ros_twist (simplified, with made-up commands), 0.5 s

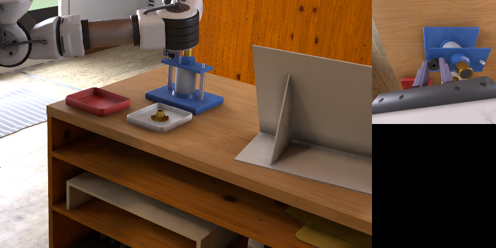R 726 194 134, -1 -1 -100, 64 -77 0, 24. Base. Camera -37 -1320 608, 44 81 -38, 89 -45 7

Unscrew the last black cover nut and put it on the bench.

twist: {linear: {x: -0.002, y: -0.001, z: 0.002}, angular: {x: 0.01, y: 0.01, z: 0.47}}
gripper: {position: 0.014}
cmd_vel: {linear: {x: 0.000, y: 0.000}, angular: {z: 0.000}}
